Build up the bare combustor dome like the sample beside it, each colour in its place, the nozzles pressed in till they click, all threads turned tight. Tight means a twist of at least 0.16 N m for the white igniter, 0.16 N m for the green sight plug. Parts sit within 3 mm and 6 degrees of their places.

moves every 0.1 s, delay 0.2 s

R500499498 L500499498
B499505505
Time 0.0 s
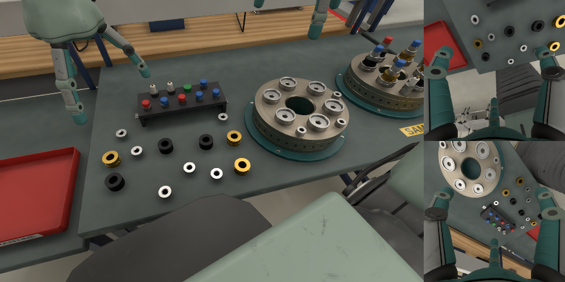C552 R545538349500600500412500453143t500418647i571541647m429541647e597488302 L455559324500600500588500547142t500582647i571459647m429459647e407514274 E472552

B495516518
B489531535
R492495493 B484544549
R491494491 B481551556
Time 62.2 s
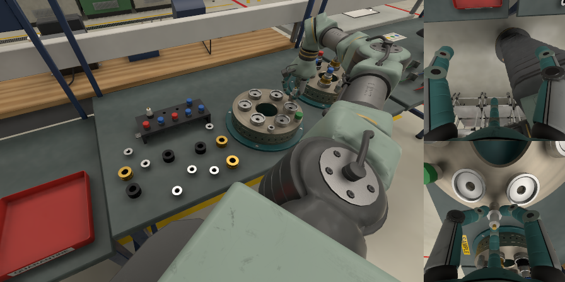C549 R586624417500600500506500600020t500482646i516509645m486508645e590558346 L419558253500600500560500580142t500582647i571459647m429459647e386517193 E447549

hold
R499496497t500515493i483488490m517488489
Rt500505498i494496497m506496497
Rt500499500i501500500m499500500
R499497498500496500500t500498500i502501500m498501500
R499498497500476500500t500497500i502501500m498501500
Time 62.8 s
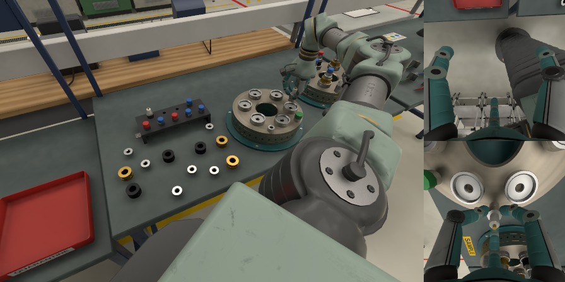C549 R586623417500600500509500600023t500481646i517510646m484509646e590558346 L419558253500600500560500580142t500582647i571459647m429459647e386517193 E447549

R499498497500453500500
R500498497500435500500i501500500
R500498498500428500500m500500499
R500498499500425500500m501500499
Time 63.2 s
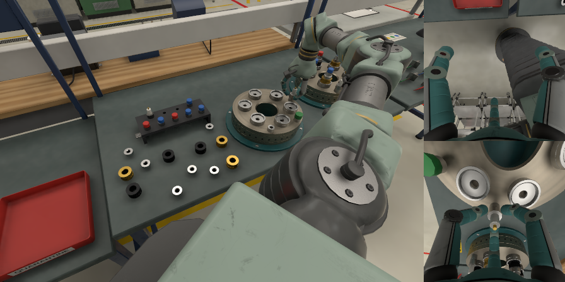C549 R586623417500600500469500595028t500478646i519511646m481510647e590558346 L419558253500600500560500580142t500582647i571459647m429459647e386517194 E447549

R500498499500425500500m501500499
R500498498500424500500
R500498498500424500500m502500499
R500498498500424500500e496501502
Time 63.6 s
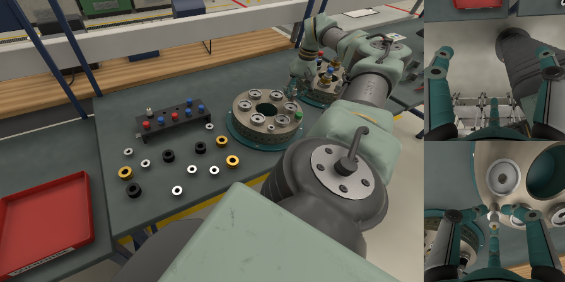C549 R586623417500600500408500540028t500478646i519511646m481510646e590557347 L419558253500600500560500580142t500582647i571459647m429459647e386517194 E447549

R500498498500424500500m501500500
R500498498500424500500
R500497498500424500500
R500498498500424500500
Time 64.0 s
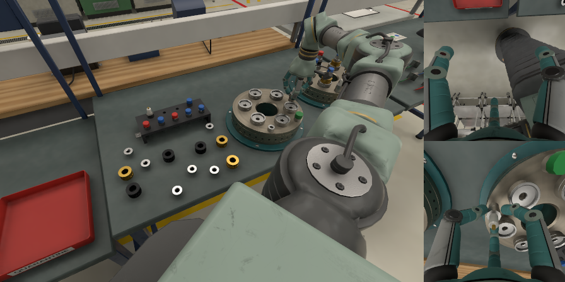C549 R586623417500600500410500457028t500478646i519511646m482511646e590556347 L419558253500600500560500580142t500582647i571459647m429459647e386517194 E447549

R500498498500424500500
R500498498500424500500
R500498498500424500500m498501500e498502501 Le499500502
R500498498500425500500
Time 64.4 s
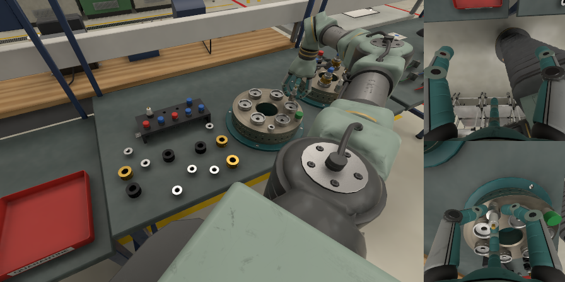C549 R586623417501600500474500403028t500478646i519511646m482510646e590556347 L419558253500600500560500580142t500582647i571459647m429459647e386517194 E447549

R500498498500424500500
R500498498500424500500t500499500i501501500
R501498498500424500500
R500498498500424501500i502501501m499501501
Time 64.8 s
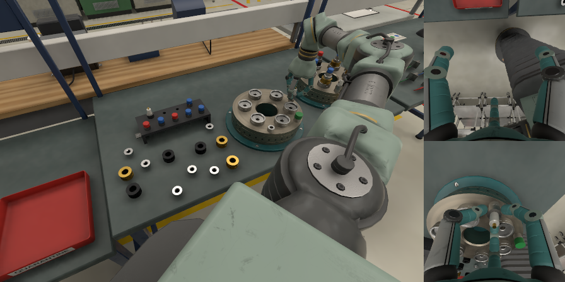C549 R586623417501600500556500417030t500477646i519511646m480511646e590556346 L419558253500600500560500580142t500582647i571459647m429459647e386517194 E447549

R500498499500428501500t500499501
R500498499500448500500
R500498499501471500500t500499500m499500500
hold
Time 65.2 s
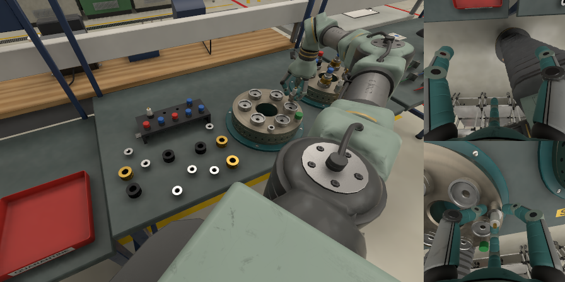C549 R586623417500600500598500481033t500476647i521512647m479512647e590556347 L419558253500600500560500580142t500582647i571459647m429459647e386517194 E447549

hold
hold
hold
R501499498500501500500t500505500i495497500m504498500
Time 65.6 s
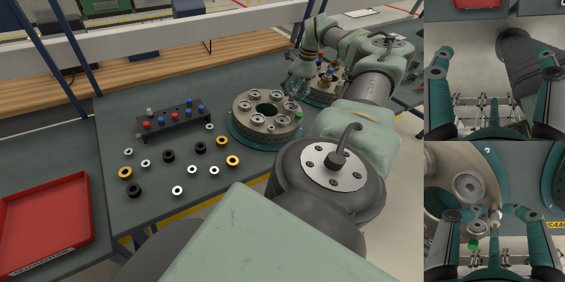C549 R586623417500600501600500491033t500475646i521512647m479512646e591556346 L419558253500600500560500580142t500582647i571459647m429459647e386517194 E447549

R501499498500502500500
R501499499500503500500i495497500m504498500
R501499499500504500500t500505500i499500499m504498500
R500499498500507500500t500499500m504498500
R500498498500514500500t500501500i497498499m501499500
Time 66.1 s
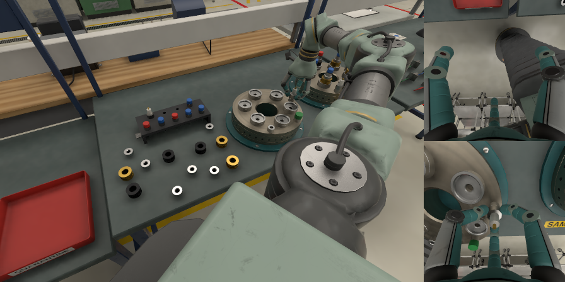C549 R586623417500600501599500488025t500480647i518510647m483510647e591556346 L419558253500600500560500580142t500582647i571459647m429459647e386517194 E447549

R501498498500533500500t500509496i486492494m510494494
R501498498500553500500t500516493i479488489m517489490e497504502
R500499498500568500500t500516492i479490488m518489489
R500498498500575500500
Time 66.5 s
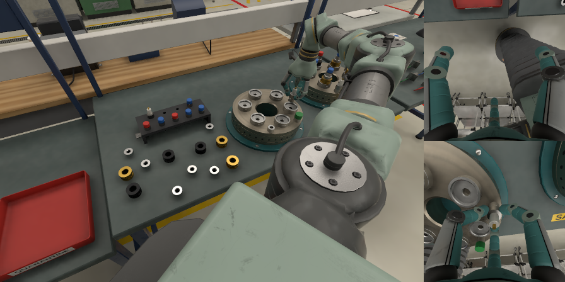C549 R586623417500600500591500459021t500481647i517508646m484509646e590556346 L419558253500600500560500580142t500582647i571459647m429459647e386517194 E447549

R500498498500577500500t500516492i478490488m519489489
R500498498500578500500t500518491i476488486m521488487
R500498498500578500500t500520489i474487483m524487484
R500498498500578500500
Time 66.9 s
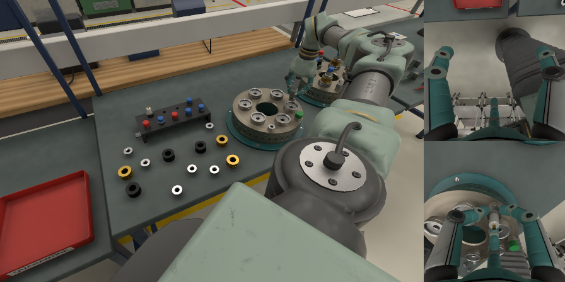C549 R586623417500600500529500404021t500482646i516508646m484509646e590555346 L419557253500600500560500580142t500582647i571459647m429459647e386517193 E447549

R501498498500578500500
R501498498500578500500i474486483
R501498498500578500500e497504502 Le499500502
R501498498500578500500
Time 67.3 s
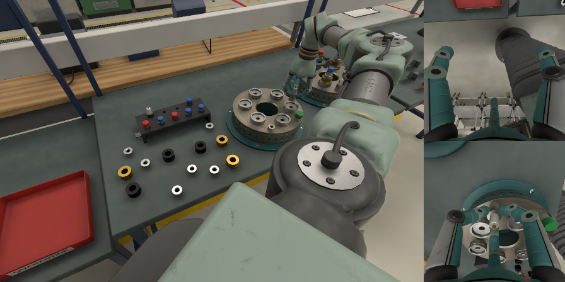C549 R586623417500600500445500416020t500482646i516508646m484509646e590555347 L419557253500600500560500580142t500582647i571459647m429459647e386517193 E447549

R501498498500580500500m525486483
R501498497500581500500
R501498497500579500500
R501498497500578500500
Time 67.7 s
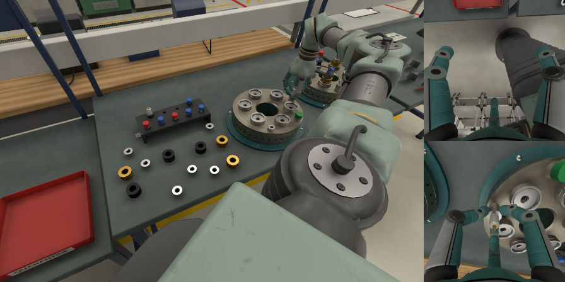C549 R586623417500600500401500489020t500482646i516509646m484509646e590557347 L419558253500600500560500580142t500582647i571459647m429459647e386517193 E447549

R500498497500578500500
R500498497500578500500
R500498497500579500500
R501497497500576500500e497504502 Le500499502
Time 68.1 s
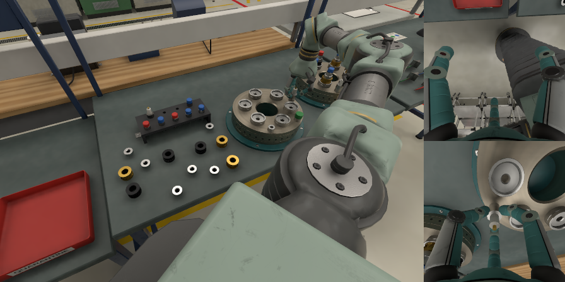C549 R586623417500600500428500570020t500482646i516509646m484509646e590556346 L419558253500600500560500580142t500582647i571459647m429459647e386517193 E447549

R501497497500564500500
R500497498500549500500
R500498497500531500500
Ri473487483
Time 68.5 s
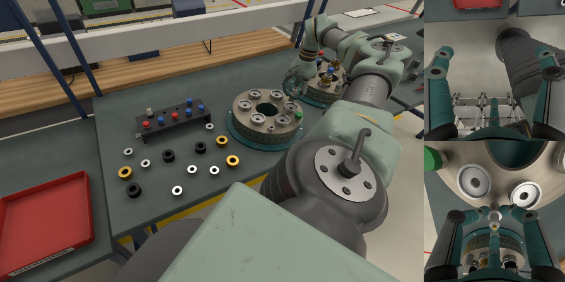C549 R586624417500600500495500600020t500482646i516508646m485509646e591558346 L419558253500600500560500580142t500582647i571459647m429459647e386517193 E447549

hold
hold
hold
hold
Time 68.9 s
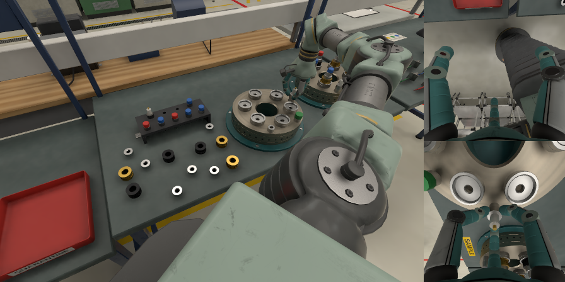C549 R586624417500600500509500600020t500482646i516509646m485509646e591558346 L419558253500600500560500580142t500582647i571459647m429459647e386517193 E447549

R501496498t500510496i486493493m513492493
Rt500501500i499500500m501500500
Rt500499500i501501500m499501500
R500498497500496500500t500498500i502501500m498501500
R500498498500477500500t500497499i502501499m497501499
R500498498500455500500
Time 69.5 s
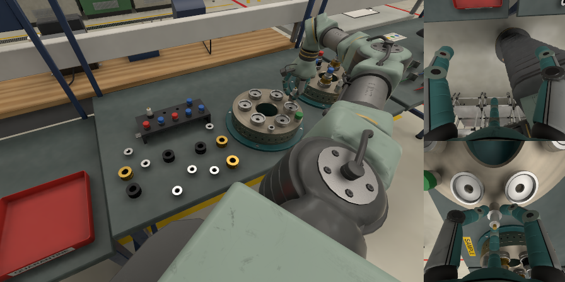C549 R586624417500600500508500600025t500481646i518510647m483510647e591558346 L419558253500600500560500580142t500582647i571459647m429459647e386517193 E447549

R500498498500438500500m498501500
R500498498500430500500
R500498498500428500500i501501500
R500498498500427500500t500499500m499501500
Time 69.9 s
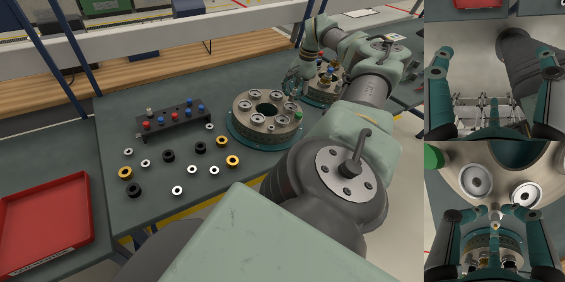C549 R586624417500600500461500592029t500478646i520511646m481511646e590557346 L419558253500600500560500580142t500582647i571459647m429459647e386517194 E447549

R500498498500427500500t500498501
R500498498500427500500
R500498499500427500500m499500501e496501502
R500498499500427500500
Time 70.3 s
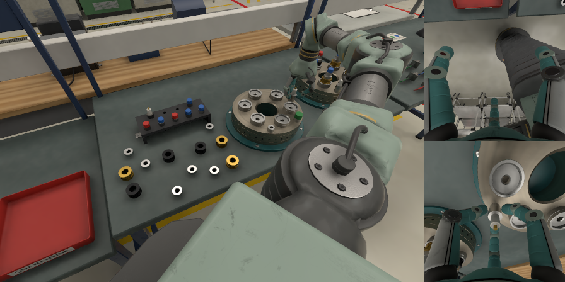C549 R586624417500600499406500534031t500477646i521512646m480512646e590556347 L419558253500600500560500580142t500582647i571459647m429459647e386517194 E447549

R500498499500427500500
R500497498500427500500
R500498498500427500500
R500498498500427500500
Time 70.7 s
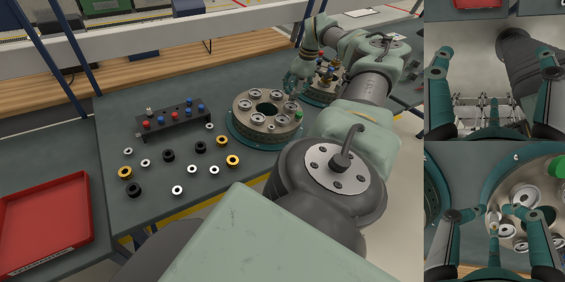C549 R586623417500600499411500454033t500476646i521512646m479512647e590556347 L419558253500600500560500580142t500582647i571459647m429459647e386517194 E447549

R500498498500427500500
R499498498500427500500e499502501 Le499500502
R500498498500427501500
R500498498500427501500
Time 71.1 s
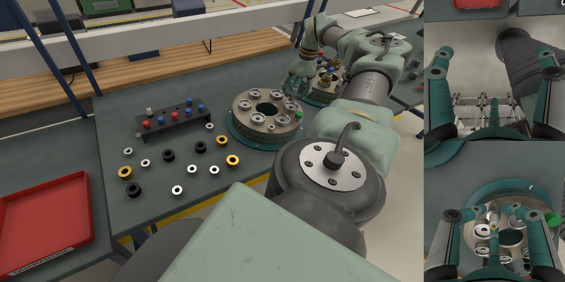C549 R586623417501600499473500404033t500476646i521512646m479512647e590556347 L419558253500600500560500580142t500582647i571459647m429459647e386517194 E447549

R500498498500426500500
R500498498501426500500
R500498498501427500500
R501498498500427500500
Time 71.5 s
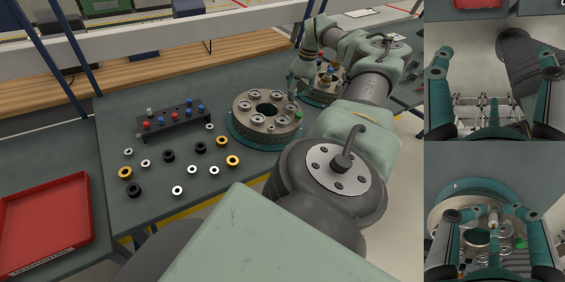C549 R586624417501600500553500415033t500476646i521512646m479512647e590556346 L419558253500600500560500580142t500582647i571459647m429459647e386517194 E447549

R500498499500427500500
R500498499500431500500
R500498499500450500500
R500498498500472500500
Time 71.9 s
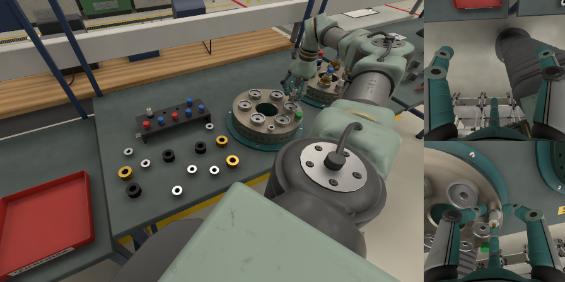C549 R586623417500600500598500481033t500476646i521512646m479512647e590555346 L419558253500600500560500580142t500582647i571459647m429459647e386517194 E447549

Re498504502 Le500500502
hold
hold
hold
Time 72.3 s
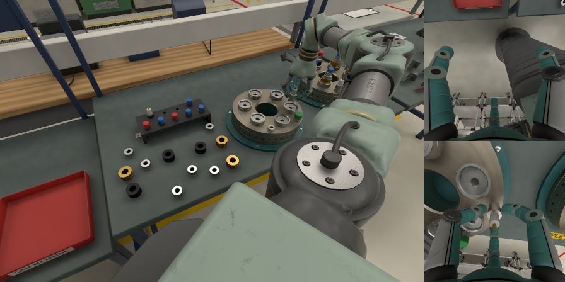C549 R586624417500600500599500515033t500476646i521512646m479512647e591556346 L419558253500600500560500580142t500582647i571459647m429459647e386517194 E447549

hold
hold
R500499499500501500500t500505500i496498500m505497499
R500499499500502500500
R500499499500503500500t500505500m505497500
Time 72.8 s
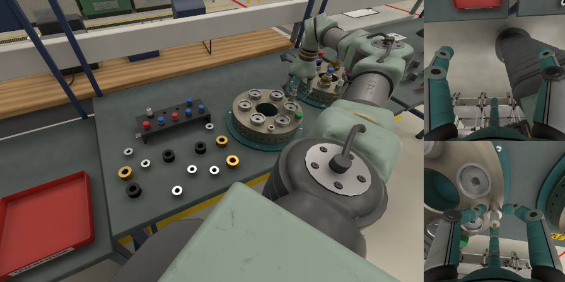C549 R586624417500600500599500515032t500476646i521512646m479512647e591556346 L419558253500600500560500580142t500582647i571459647m429459647e386517194 E447549

R500498499500504500500t500499500m504498500
R500498499500507500500t500499500i501500500m501500500
R500498499500513500500t500508496i490495495m509495495
R500499499501533500500t500517493i481489490m518490489
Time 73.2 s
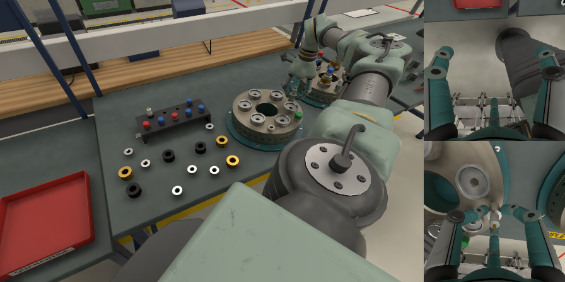C549 R586624417500600500599500511025t500479647i518510647m484509647e590556347 L419558253500600500560500580142t500582647i571459647m429459647e386517194 E447549

R500498498501553500500t500516493i481490490
R500498498501568500500t500516493i482489490m519489489
R500498498500575500500t500518492i480488488m521487487
R501498499500577500500t500514494i483490491m517489490
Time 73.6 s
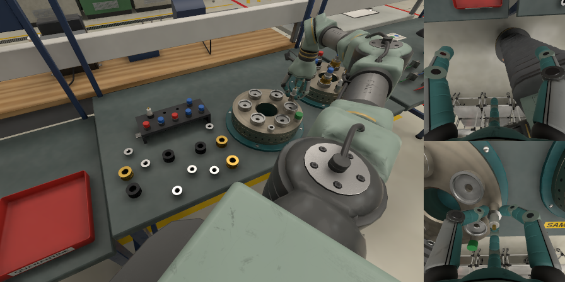C549 R586624417500600500596500472021t500481646i516510646m485509646e590556347 L419558253500600500560500580142t500582647i571459647m429459647e386517194 E447549

R501498499500578500500t500516492i481488489m519488488
R501498499500578500500t500518491i478487487m521487486
R501498499500578500500t500520489i476485484m524485483e497504502 Le500500502
R501498498500578500500
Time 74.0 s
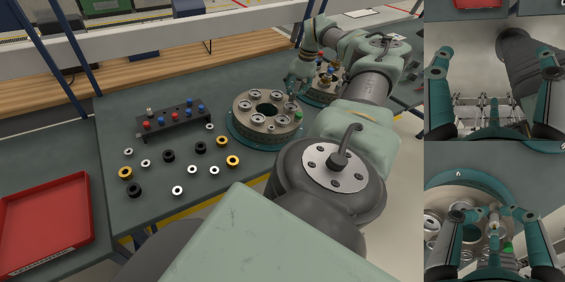C549 R586624417500600500542500409021t500482646i516510646m485509646e590556347 L419558253500600500560500580142t500582647i571459647m429459647e386517194 E447549

R501498498500579500500
R501498498500579499500
R501498498500579499500
R501498498500578500500
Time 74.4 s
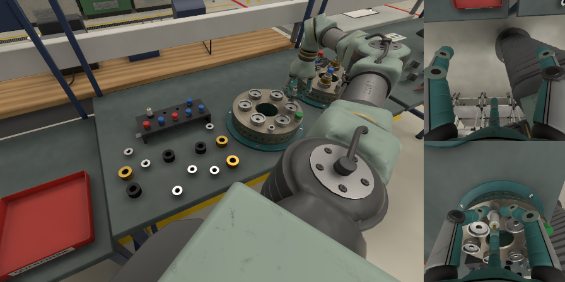C549 R586624417500600500456500410020t500482646i515510646m485509646e590557347 L419558253500600500560500580142t500582647i571459647m429459647e386517194 E447549

R501498498500578500500
R501498498500578500500
R501498498500578500500
R501498497500578500500
